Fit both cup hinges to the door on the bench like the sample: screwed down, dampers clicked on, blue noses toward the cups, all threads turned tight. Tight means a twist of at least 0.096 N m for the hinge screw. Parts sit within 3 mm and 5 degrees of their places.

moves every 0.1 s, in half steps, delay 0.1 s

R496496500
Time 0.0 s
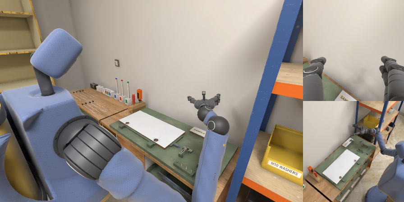C523 R583595478528507596596489473152t500408677i515590678m485590678e546686349

hold
hold
R498498499
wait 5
Rt500501500i500499500m500499500
R496494500t500509500i500491500m500491500
R496492500t500512500i500488500m500488500
Rt500511499i500489499m500489499
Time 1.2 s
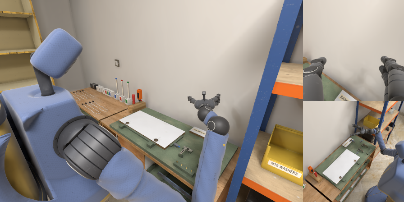C523 R583595478528507596596489473152t500411677i515587679m485587679e546686349

Rt500508499i500490499m500490499
Rt500507500i500489500m500489500
Rt500506500i500488500m500488500
Rt500506500i500488500m500488500
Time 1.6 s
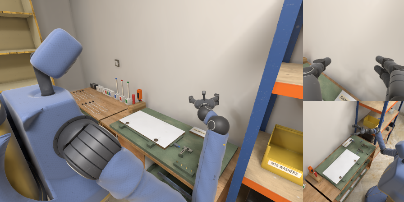C523 R583594478528507596596489473125t500424677i515572678m485572678e546686349

Rt500507500i500488500m500488500
R496494498t500508500i500488500m500488500
R494494499t500508500i500488500m500488500
R494494499t500509500i500488498m500488498
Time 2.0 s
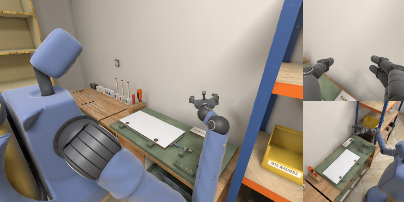C523 R583594478528507596596489473102t500433677i515557678m485557678e546686349

Rt500509500i500488492m500488492
Rt500510500i500488487m500488487
Rt500510500i500488485m500488485
Rt500510498i500489490m500489490
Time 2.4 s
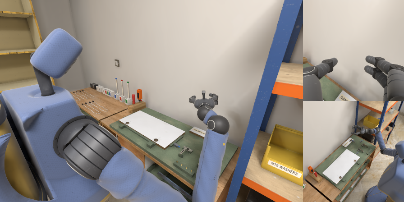C523 R583594478528507596596489473075t500444677i515541670m485541670e546686349

R497492501t500512490i500490495m500490495
R497484501t500512485i500498498m500498498e496492498
R496476498t500511485i500496499m500496499e494482498
R496466498t500510491e493472497
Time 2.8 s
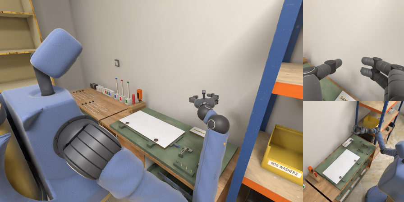C523 R583593478528507596596489473048t500459668i515529660m485529660e547685350

R496460500t500508496e494466498
R497450501t500505500i500500501m500500501e499456497
R496444500t500497503i500497499m500497499e505452498
R496442498t500501500i500499500m500499500e507450499
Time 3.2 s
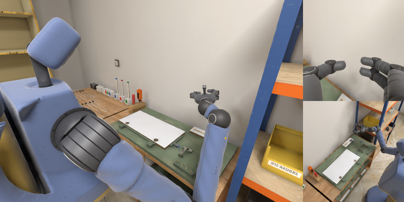C523 R583585478528507596596489473035t500470659i515527660m485527660e547677349

R496446498t500503499e503454499
R498452499e498458499
R497454501e496460498
R496454500e497460497
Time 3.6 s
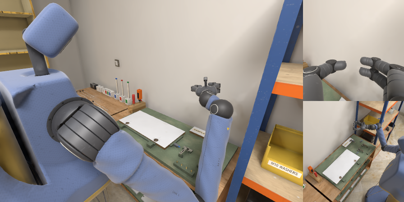C523 R583574478528507596596489473032t500471659i515526660m485526660e548666350

R496456500e495462496
R496456498e496462498
R496456500e496462498
R496456500e494462498
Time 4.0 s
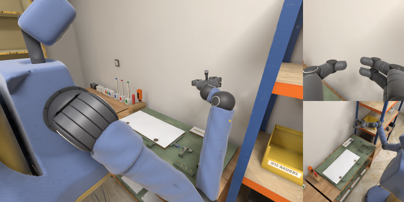C523 R583565478528507596596489473032t500472659i515526660m485526660e548657350

R497454501e494460498
R496452498e496458498
R496450498e499458497
R496454498e497460497
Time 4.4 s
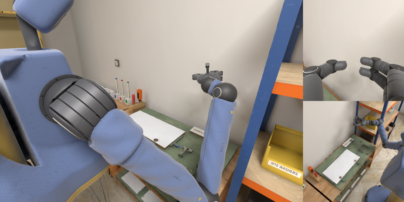C523 R583556478528507596596489473032t500472659i515526660m485526660e548648350

R497454501e497460497
R496454500e496460498
R496452500e498458499
R496454500e496460498
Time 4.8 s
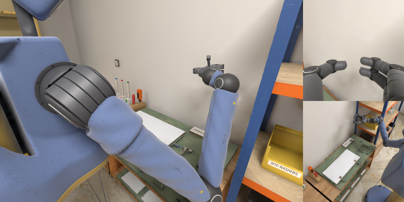C523 R583547478528507596596489473032t500472659i515526660m485526660e548639350

R496454500e497460497
R496456498e494462498
R496456498e494462498
R496452500e496460498
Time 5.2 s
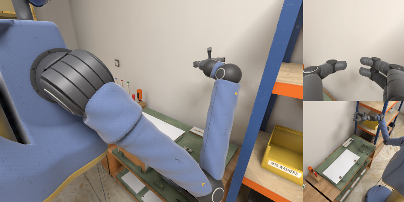C523 R583538478528507596596489473032t500472659i515526660m485526660e548630350

R496454500e497460497
R496460500e491466496
R496470500e487474494
R496480498e491484496
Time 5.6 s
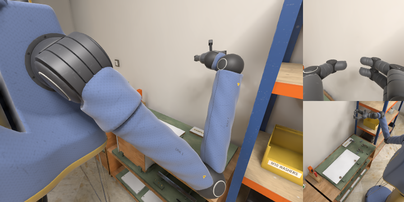C523 R583529478528507596596489473032t500472659i515526660m485526660e547621350

R496490498
hold
R497494501
hold
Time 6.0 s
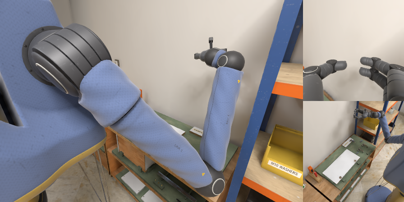C523 R583527478528507596596489473032t500472659i515526660m485526660e546619349

hold
hold
B500504498
B500513495
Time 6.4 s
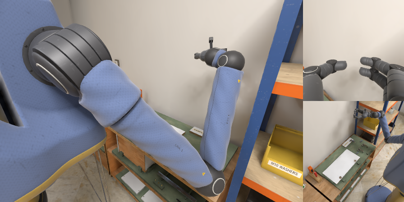C523 R583527478528507596596489473032t500472659i515526660m485526660e547619349

B500523491
B500533488
B501542485
B501550481
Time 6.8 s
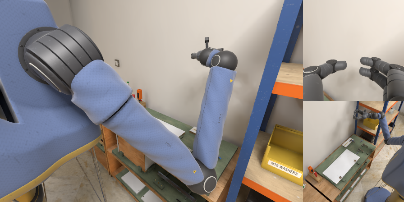C523 R578527480531507595595489470032t500472659i515526660m485526660e540619352

B501556478
B502562476
B502567475
B502569474
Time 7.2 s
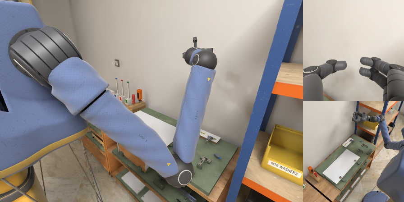C523 R567527484537507593593489464032t500472659i515526660m485526660e521619359

B502571473
B502571473
B501569474
B501565476
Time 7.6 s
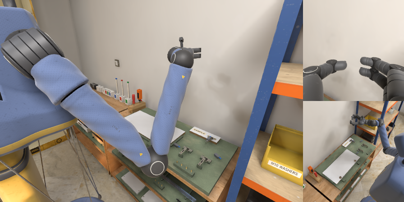C523 R553527491544507589589489457032t500472659i515526660m485526660e499619369

B501560477
B501554479
B501547482
B501539486
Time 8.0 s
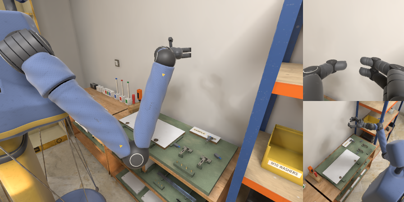C523 R543527497550507586586489451032t500472659i515526660m485526660e479619379

B501529489
B500519492
B500509496
hold
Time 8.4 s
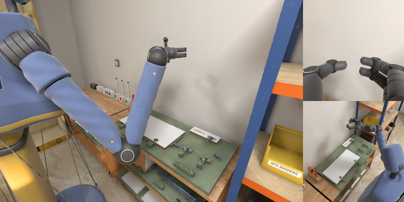C523 R539527500553507585585489448032t500472659i515526660m485526660e470619385

hold
hold
hold
hold
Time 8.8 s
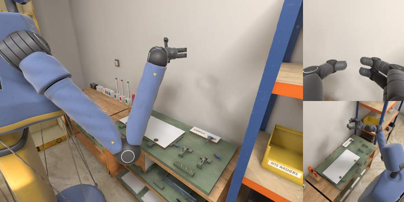C523 R539527500552507585585489448032t500472659i515526660m485526660e470619386

hold
hold
hold
hold
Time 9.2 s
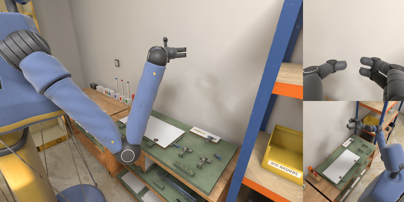C523 R539527500552507585585489448032t500472659i515526660m485526660e470619386

R496496505498500499500
R493498510495498496500
R492500518494494493500
R493500525491492490500
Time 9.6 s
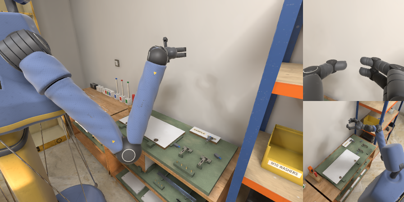C523 R538527501552508585585486450032t500472659i515526660m485526660e471618386

R494502530488492486500e516482494
R491506535483490484500
R491508542482486481500
R490510548479484478500e528472497
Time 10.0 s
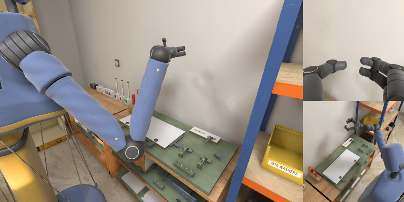C523 R538529508547511588586473457032t500472659i515526660m485526660e474615386

R489516552476482475500e533464490
R491518553475480472500e535460489
R491524553473480471500e535458489
R491528551470478468500e538452488
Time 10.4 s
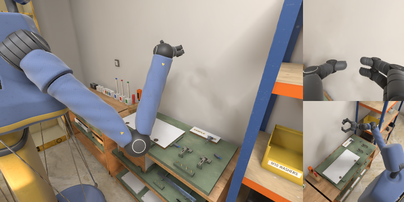C523 R536533519538519591584451475032t500472659i515526660m485526660e481608385

R492536549468476467500e538450488
R495542548467474464500e540446487
R499548543467472464500e539442484
R502552536466470464500e538440482
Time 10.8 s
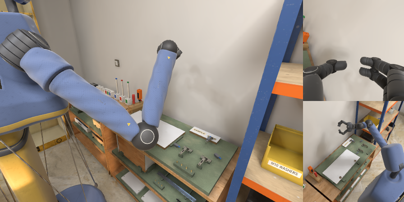C523 R536542530528531591570429503032t500472659i515526660m485526660e489597384

R508558527466468462500e538436482
R514564519466468462500e536434476
R518570508465468461500e534432476
R523570497464468463500e532430477
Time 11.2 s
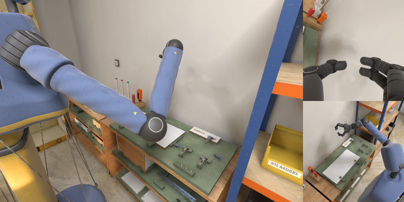C523 R538556535519547586544417535032t500472659i515526660m485526660e497584380

R530574485465466465500e530430476
R537574475467466466500e527430472
R543576462466466468500e523432471
R546584448465468470500e518436468
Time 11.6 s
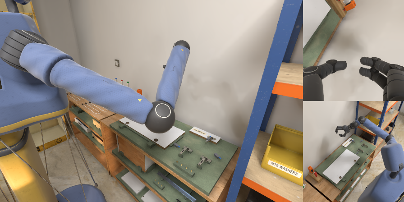C523 R546573531514563576511422562032t500472659i515526660m485526660e503569375

R545608435463468473500e513442469
R542632422462470477500e508456471
R543640410462472482500e505464474
R542636396461472483500e502468475
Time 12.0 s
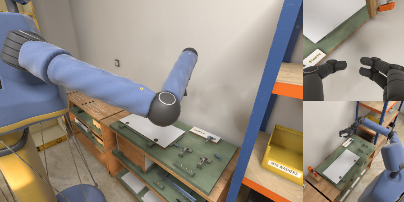C523 R556599516511579561481442579032t500472659i515526660m485526660e506557368

R540628387462472486500e502468475
R535620378463472489500e501472477
R532608374466474492500e501474478
R530598369468476493500e499474478
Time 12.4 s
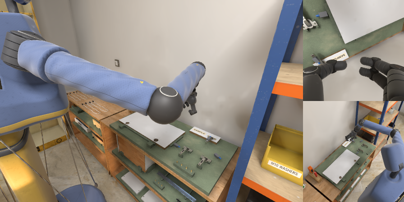C523 R564627491508591540459466585032t500472659i515526660m485526660e506551362

R528588368470476494500e500474480
R526578368471478496500e499480482
R521568374474480500500e496486483
R515558378476480501500e497484486
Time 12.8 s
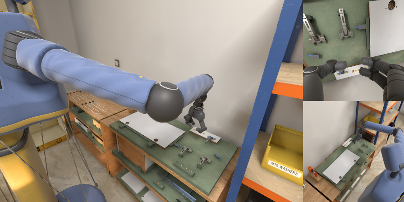C523 R571646462505597522444484582032t500472659i515526660m485526660e506545356

R512550385478482499500e497486486
R510540395480484500500e499488491
R508534405484486502500e498492490
R507526418487488501500e499492493
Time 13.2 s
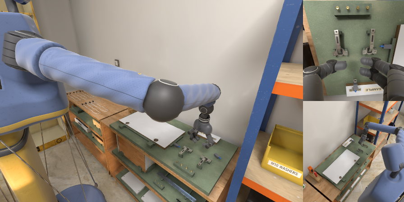C523 R574657438502600509434495575032t500472659i515526660m485526660e504542351

R503520432488492502500e501494498
R502514444490494502500e503496503
R498510458493494501500
R498504473496496500500
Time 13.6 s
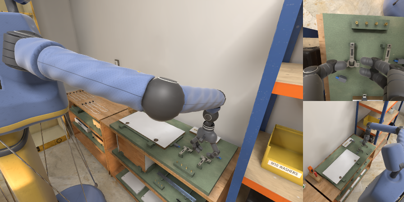C523 R575662424500600502430499571032t500472659i515526660m485526660e504540349

hold
R497496497498500499500
hold
R497496501
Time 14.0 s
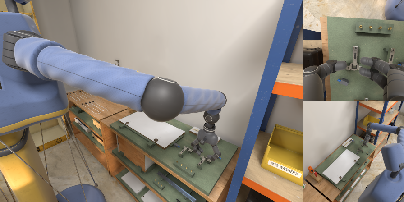C523 R575662421500600500429500570032t500472659i515526660m485526660e503539348

hold
hold
R498516506
R498536510t500502499i500498500m500498500
R495544511t500503500
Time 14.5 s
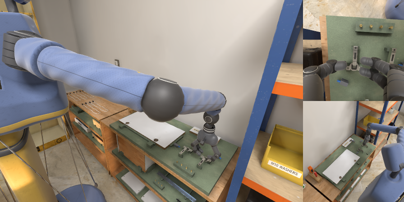C523 R575665422500600500429500570032t500472659i515526660m485526660e504540349

R496540509t500503498i500497499m500497499
R498536506t500501500i500499500m500499500
R497532503t500503499i500497499m500497499
R497516501501498498500t500500501i500500501m500500501
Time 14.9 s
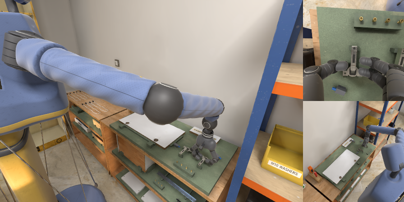C523 R575674424500600500429500570026t500475658i515524660m485524660e504545352

hold
R497496501
Rt500503500i500496500m500496500
Rt500505500i500495500m500495500
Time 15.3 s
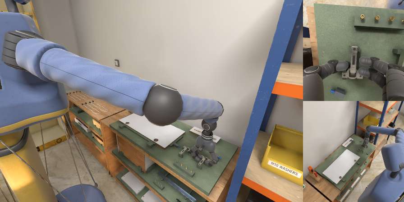C523 R575676424500600500428500569026t500475658i515523660m485523660e504546353

Ri500495500m500495500
Rt500504500i500495500m500495500
Rt500503500i500495500m500495500
Rt500503500i500495500m500495500
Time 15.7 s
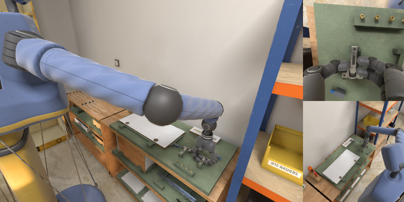C523 R575676424500600500428500569014t500481659i515517660m485517660e504546353

Rt500499500i500499500m500499500
Rt500503498i500497498m500497498
Rt500508495i500494496m500494496
Rt500511494i500491495m500491495
Rt500510494
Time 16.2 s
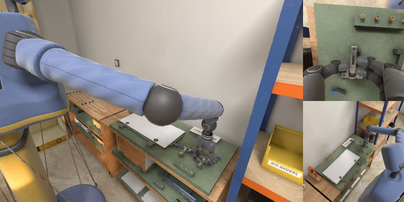C523 R575676424500600500428500569011t500482658i515515660m485515660e504546353

Rt500511495i500490496m500490496
hold
hold
hold
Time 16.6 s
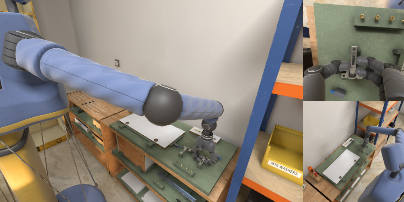C523 R575676424500600500428500569009t500483658i515514660m485514660e504546353

R498470499
R495444502
R483430508501500492500e494468469
R464434517503500484500
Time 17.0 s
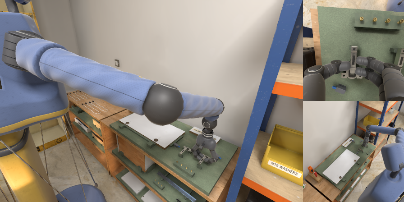C523 R575671424501600501428500570009t500483658i515514660m485514660e504544351

R444442528503500473500
R428450541507500464500
R413460550510500456500
R405466553512500453500
